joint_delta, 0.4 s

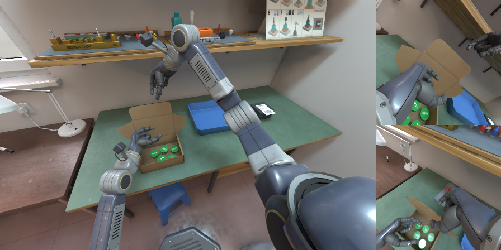R joints 12 86 -39 63 64 -95 34, 597 -22 351, -23 36 -90, 95 27 -14, 28, tips 15 17 124, 15 77 125, 7 43 75, -10 41 66, -22 39 60. L joints 4 3 -20 114 17 -36 69, 520 9 207, 44 -88 -17, -89 -45 0, 28, tips 15 -17 124, 15 -77 125, 6 -44 74, -10 -40 66, -22 -39 59. Torso joints 557. Base. Head -16 44. Camera 113 -23 622, 69 -20 -70, -28 -96 0

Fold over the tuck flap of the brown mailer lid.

R487451481526472533514500t500500500i500500500m500500500r500500500l500500501 L499560505465505482518500t500500500i500499500m500500500r500500500l500500500 B500500500
